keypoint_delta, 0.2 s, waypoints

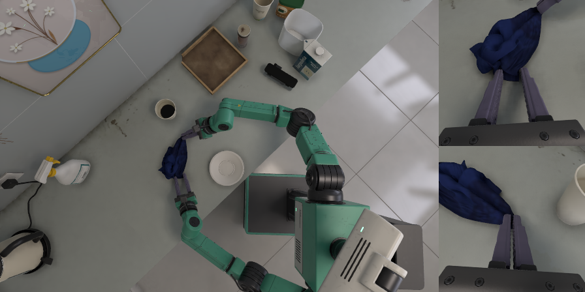R -149 1117 145, -73 66 -18, -24 0 97, 3. L -167 1133 -34, -29 58 76, 94 1 35, 29. Camera 1148, 0 100 9, 100 0 0

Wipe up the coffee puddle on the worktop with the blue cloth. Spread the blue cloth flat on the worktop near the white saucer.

R499497544499498494497498503 L500504501501502498501503498
